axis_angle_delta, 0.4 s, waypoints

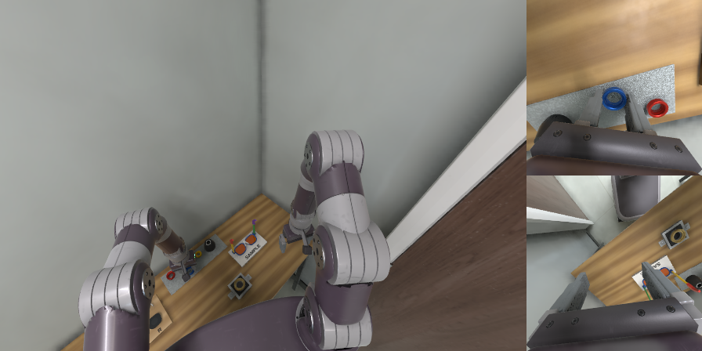R 322 -259 234, 0 0 -100, 0 100 0, 94. L 455 173 25, 1 0 -100, 0 100 0, 41. Base. Camera 21 -27 949, 68 -23 -70, -33 -95 0

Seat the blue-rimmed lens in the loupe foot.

right position: 0.0 0.0 0.0; rotation: -0.17 -0.99 -0.01 0.1
left position: -2.4 -3.6 3.2; gripper: 3.5
base: 0.0 0.0 0.0
